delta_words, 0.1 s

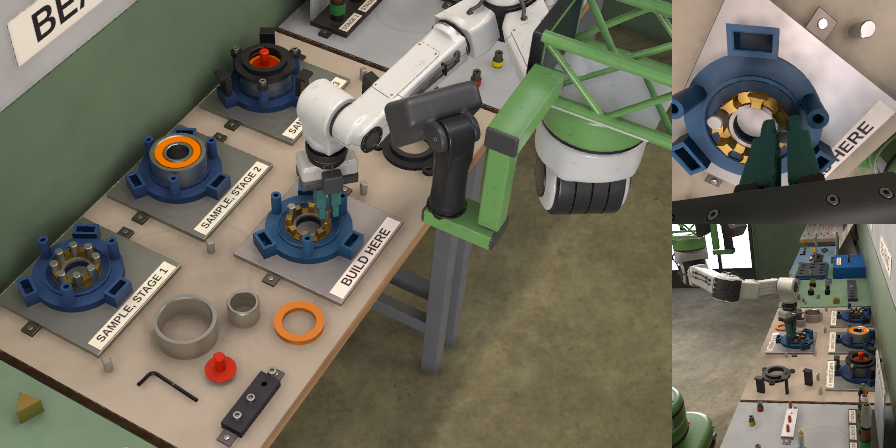R -9 1315 1258, 0 100 0, 97 0 25, 13. Base. Camera 1364, 0 73 68, 100 0 0

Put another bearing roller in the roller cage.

R down 3 near 1 close 4 B500500500
